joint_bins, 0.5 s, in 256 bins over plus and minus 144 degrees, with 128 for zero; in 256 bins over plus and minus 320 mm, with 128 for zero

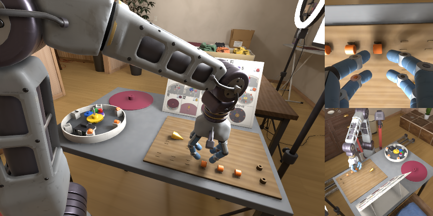R joints 37 -1 114 8 62 -146, 646 -225 810, 14 4 -99, -28 96 0, 25, tips 19 -21 147, 18 20 147, -18 20 146, -18 -20 146. Torso joints 62. Base. Camera 246 -306 1168, 75 47 -48, 55 -83 5

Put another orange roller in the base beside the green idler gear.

128 129 130 128 125 128 50 128 128 128 128 128 128 128 128 128 128 128 128 128 128 128 128
